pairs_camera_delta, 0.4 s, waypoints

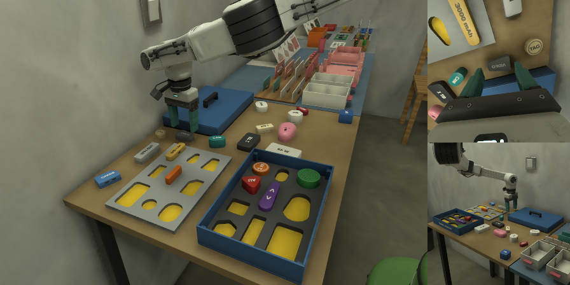R -93 -56 934, 4 85 53, -84 -26 49, 67. Base. Camera 488, -5 -85 -52

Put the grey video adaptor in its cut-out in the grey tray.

position x=+1 y=+21 z=+13 rotation rx=+0.0 ry=-0.2 rz=-0.2 grip=+1 | base forward=+0 left=+0 turn_left=+0.0
